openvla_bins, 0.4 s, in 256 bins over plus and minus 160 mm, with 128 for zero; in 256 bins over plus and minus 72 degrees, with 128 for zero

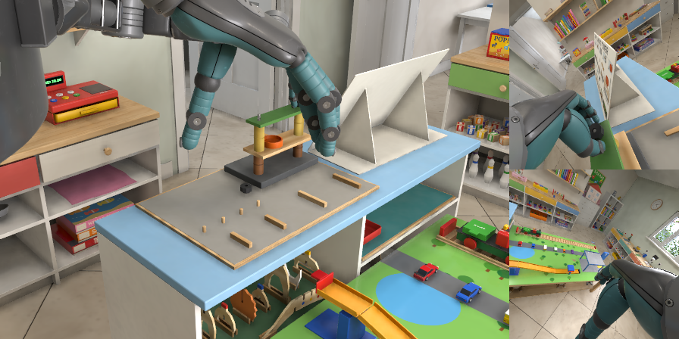R 1 -31 508, -1 90 44, 100 -3 7, 96, tips 15 -12 123, 21 106 124, 4 106 125, -13 107 122. L 117 -181 1480, -1 90 44, -61 35 -71, 34, tips 15 -22 125, 24 -71 125, 6 -71 125, -10 -40 66. Base. Camera 682, 1 -90 -44

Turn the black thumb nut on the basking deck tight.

128 128 128 128 128 128 255 128 128 128 128 128 128 128 128 128 128 128 128 128 127 128 128 99 114 90 128 128 128 128 128 128 128 128 128 128 128 128 128 128 128
